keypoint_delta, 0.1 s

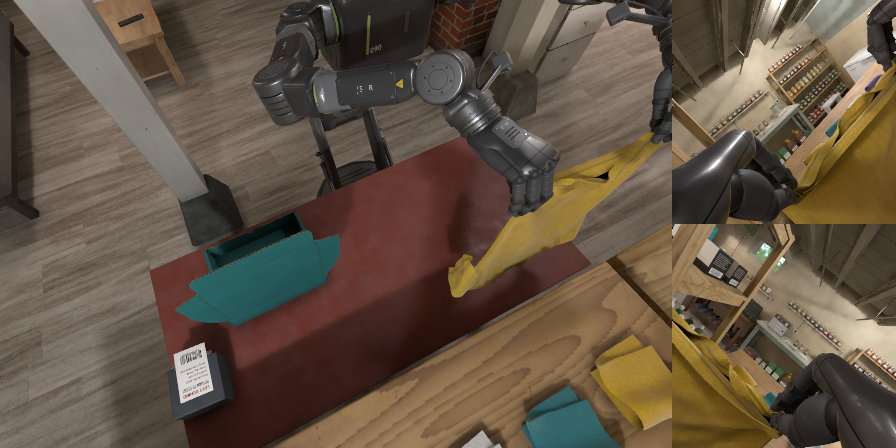R 269 446 278, 31 88 -35, 58 -47 -66, 0, tips 15 38 125, 21 50 125, 4 48 126, -13 47 122, -27 49 109. L 515 445 399, -2 88 -47, 3 47 88, 0, tips 13 -39 125, 21 -51 126, 2 -49 125, -13 -47 121, -28 -49 109. Base. Camera 932, -4 88 48, 100 5 0

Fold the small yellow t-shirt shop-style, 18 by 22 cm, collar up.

R500501500t505536481i498478489m501488493r500501500l500500500 L500500500t506462480i498523489m503508496l500500500 B500500500
